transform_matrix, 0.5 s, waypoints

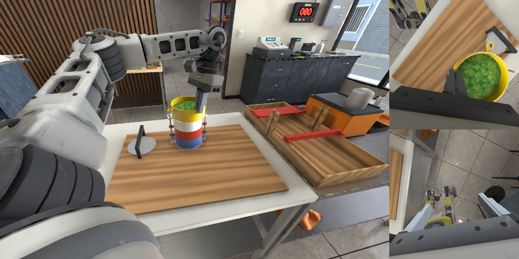R 313 -255 386, 0 0 -100, 0 -100 0, 110. L 439 370 241, -22 3 -97, 13 99 0, 3. Base. Head 44 35. Camera 103 62 474, 59 57 -57, 70 -71 0
right matrix: 1.000 0.000 0.001 0.313 0.000 -1.000 0.000 -0.255 0.001 0.000 -1.000 0.386; gripper: 0.110
left matrix: -0.966 0.130 -0.225 0.439 0.127 0.991 0.029 0.370 0.227 -0.001 -0.974 0.241; gripper: 0.003
base: 0.000 0.000 0.000
head: 0.775 0.610

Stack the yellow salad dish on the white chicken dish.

right matrix: 1.000 0.000 0.000 0.313 0.000 -1.000 0.000 -0.255 0.000 0.000 -1.000 0.386
left matrix: -0.855 0.479 -0.197 0.450 0.466 0.878 0.114 0.422 0.228 0.006 -0.974 0.241; gripper: 0.000
head: 0.773 0.610
